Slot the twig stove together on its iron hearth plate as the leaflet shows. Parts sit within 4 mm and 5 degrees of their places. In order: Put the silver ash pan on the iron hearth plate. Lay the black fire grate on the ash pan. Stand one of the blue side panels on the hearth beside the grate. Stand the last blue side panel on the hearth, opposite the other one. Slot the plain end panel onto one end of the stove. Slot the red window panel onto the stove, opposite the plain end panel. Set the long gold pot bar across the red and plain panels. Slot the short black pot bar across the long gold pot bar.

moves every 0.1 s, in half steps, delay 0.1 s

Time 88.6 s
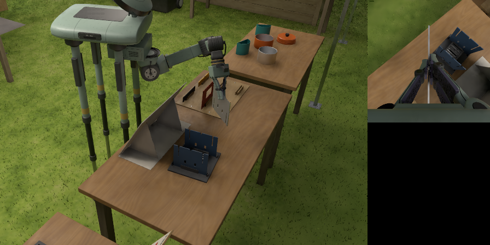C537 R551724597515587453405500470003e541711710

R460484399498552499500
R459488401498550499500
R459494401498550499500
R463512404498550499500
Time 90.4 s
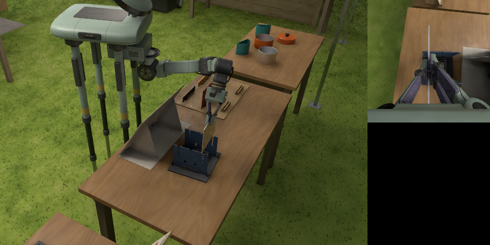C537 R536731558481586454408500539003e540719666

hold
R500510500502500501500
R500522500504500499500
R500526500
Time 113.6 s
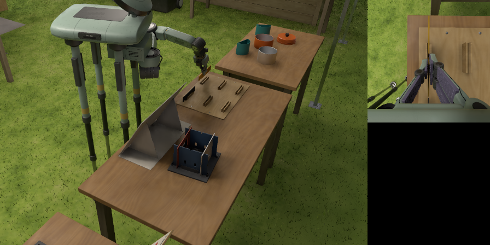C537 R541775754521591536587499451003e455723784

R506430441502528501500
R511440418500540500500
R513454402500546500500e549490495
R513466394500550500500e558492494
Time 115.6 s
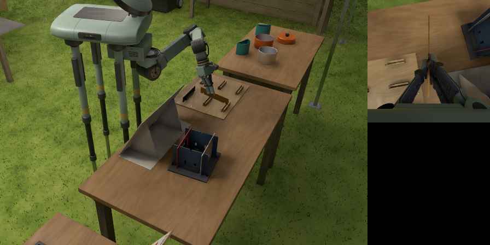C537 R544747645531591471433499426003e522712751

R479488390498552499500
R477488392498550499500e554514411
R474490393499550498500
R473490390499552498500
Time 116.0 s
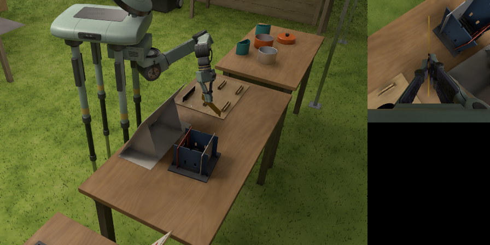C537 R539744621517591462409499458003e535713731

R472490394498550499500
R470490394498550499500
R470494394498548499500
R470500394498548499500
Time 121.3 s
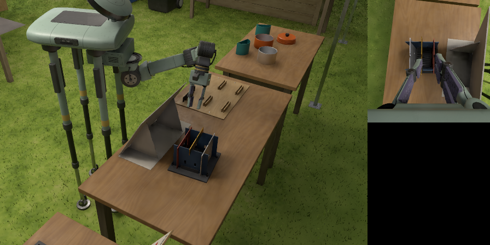C537 R517721575483590461408500538030e519712678

B459458500
B459458500
B461459499
B462460499
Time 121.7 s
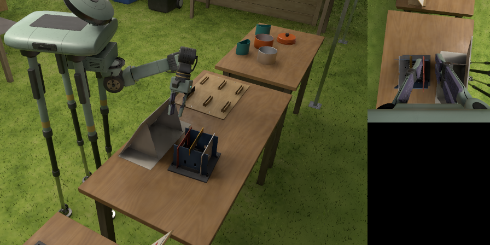C537 R496721559483591461408500539030e499712662

B463462500
B465464500
B468468500
B471471500
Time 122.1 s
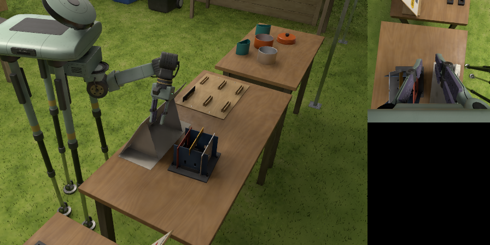C537 R475721544483591461408500539030e476712645

B476475499
B481480499
B486485500
B491490500
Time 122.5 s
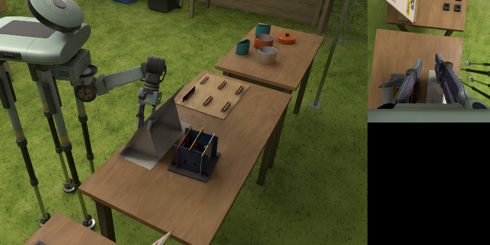C537 R465721536483591461408500539030e467712638

hold
hold
hold
hold
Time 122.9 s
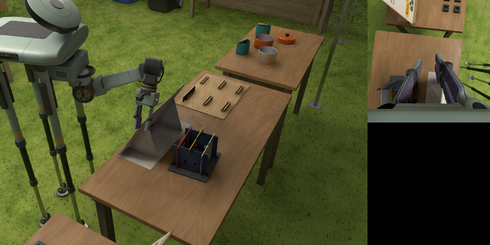C537 R464721535483591461408500539030e464712636

hold
hold
hold
R500474515500492500500
R501450534500484500500
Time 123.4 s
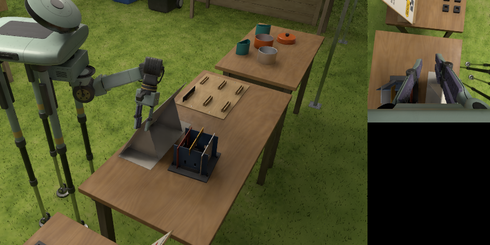C537 R464721535483591461408500539030e465712636

R505456564500468500500
R506480589500454500500
R509502602500450500500
R508516604499448502500
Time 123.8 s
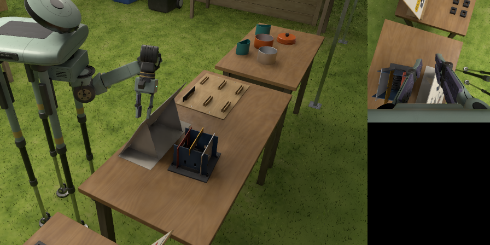C537 R465714548493590458401500517030e462707649

R507524600499450502500
R509530600500450500500
R511530601500450500500
R512530599499450502500e450512590
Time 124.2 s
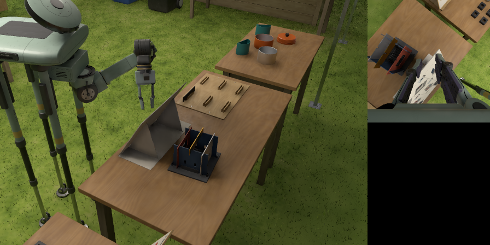C537 R467718571510590457403500477030e454708675

R515530600499450502500e445514584
R516530598502450501500e443512575
R519530601502450501500e438512572
R520530599502452501500
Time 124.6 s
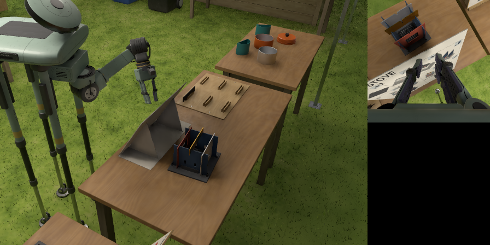C537 R470725593526590464419500442030e441711695

R524532600502450501500
R525530596500450500500
R527530597500450500500
R528530599502450501500
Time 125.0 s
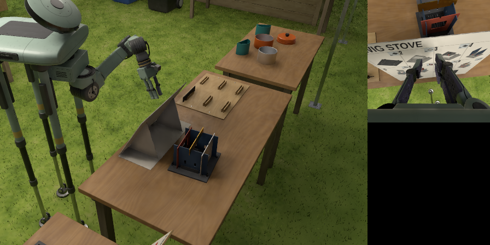C537 R475733617538589477450499413030e423715711

R530532600502450501500
R531530596500452500500
R534530595500450500500
R535530595502450501500e465502515
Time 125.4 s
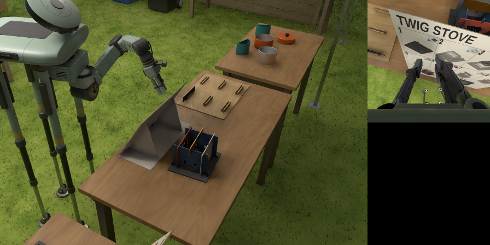C537 R481739636543590491481499402030e413716716

R538530594502450499500e474504511
R540530594502450499500
R542528593500450500500
R543528589500452500500
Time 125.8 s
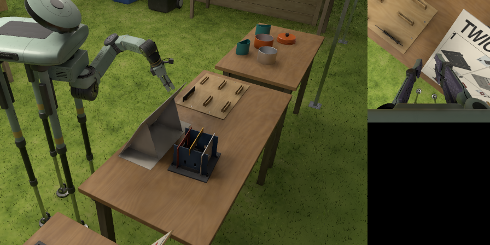C537 R489746658544590508519500402030e407717719

R545528590502452499500
R547530590502450499500
R548532588502450499500
R548536586502452499500
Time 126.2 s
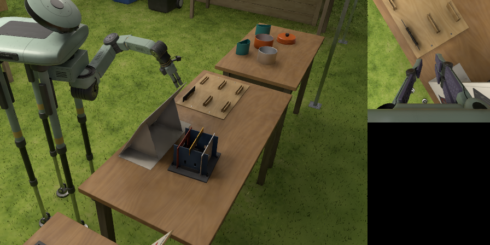C537 R499752678538590524554500416030e407716718

R547546582501456498500
R543556577500458500500
R536566562502464501500
R531576552502470499500
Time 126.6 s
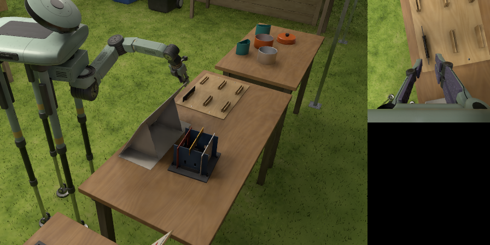C537 R509762696527590535579500439030e413718717

R521570529501484498500
R509556511501492498500
R504530499
R502510499
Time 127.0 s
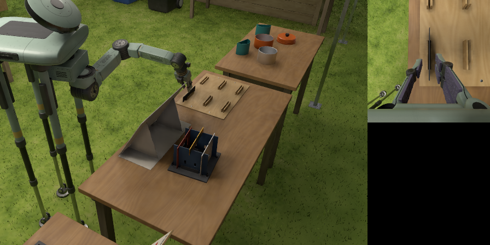C537 R513777704522589539588500452030e417725717

hold
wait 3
R502498499
hold
hold
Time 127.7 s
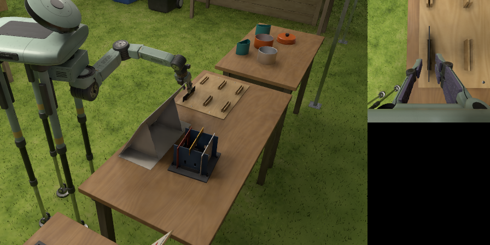C537 R513778704522589540588500452030e418725717

hold
R498522499
R498542499
R500544500499502502500
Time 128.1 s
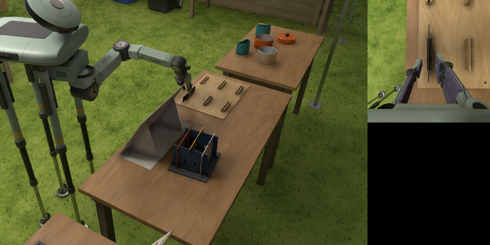C537 R513781703522589540588500452030e418726717

R500534500
R500518500500500500500
R500506500
hold
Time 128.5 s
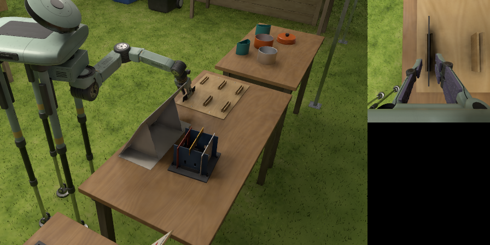C537 R513787704522589539588500452030e418729717

R500500500500500500470
hold
hold
hold
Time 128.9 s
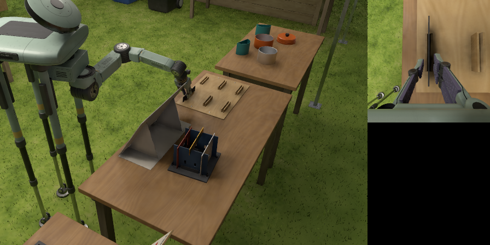C537 R513787704522589539588500452019e418729717

hold
hold
hold
hold
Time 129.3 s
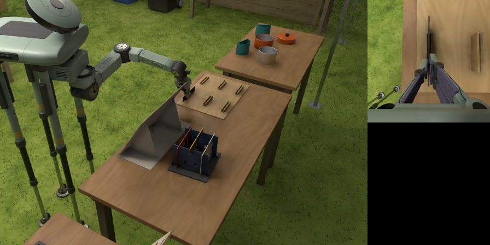C537 R513787704522589539588500452003e418729717

R500496500
R500474500
R500452500
R500448500
R500454500
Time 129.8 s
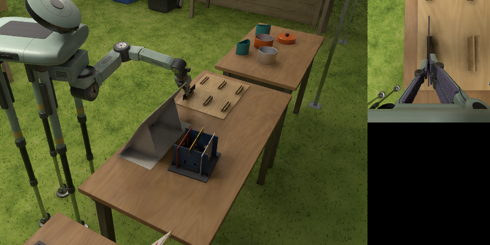C537 R513782703522589539588500452003e418727717

R500474500
hold
R500498500
hold
R500494500
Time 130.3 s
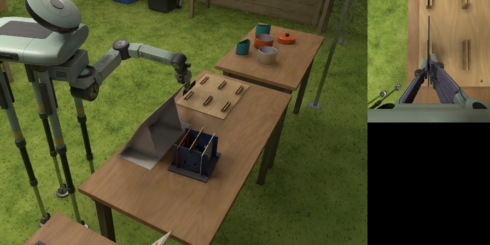C537 R513776704521589539588500452003e418724716

R501466496
R503434488500504500500
R508416473500508500500
R514408456502514501500
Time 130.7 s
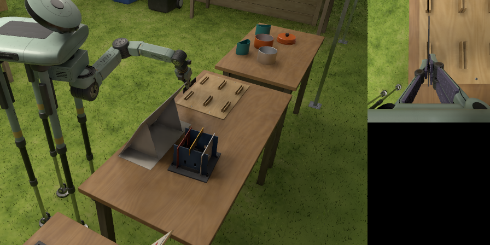C537 R514769702522589539587500451003e418720715

R518420435502520501500e526466474
R525432418501524498500e533476472
R528448408501528498500
R529460404500530500500
